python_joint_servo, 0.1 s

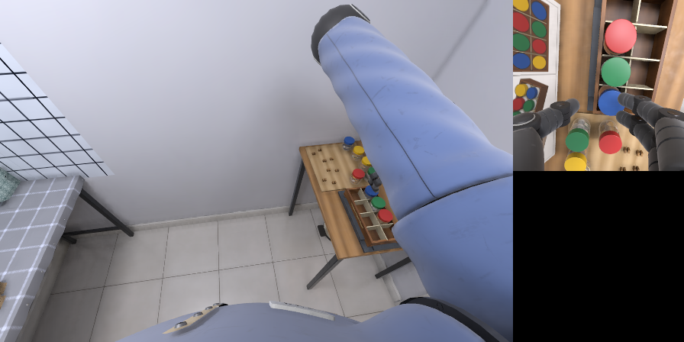R joints 93 -8 121 102 60 -3 79, 642 -562 131, 0 0 -100, -14 99 0, 57, tips 0 -41 177, 15 39 178, -15 39 178. Torso joints 890. Base. Camera 134 -7 898, 61 -1 -79, -2 -100 0
arm.servo_j([1.630, -0.132, 2.104, 1.779, 1.044, -0.046, 1.383])
arm.gripper.move(0.057)
arm.move_thumb(0.000, -0.041, 0.177)
arm.move_index(0.015, 0.039, 0.178)
arm.move_middle(-0.015, 0.039, 0.178)
torso.move(0.890)
base.move(0.000, 0.000, 0.000)

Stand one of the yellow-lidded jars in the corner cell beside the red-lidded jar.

arm.servo_j([1.614, -0.116, 2.113, 1.647, 1.023, 0.004, 1.489])
arm.gripper.move(0.058)
torso.move(0.897)
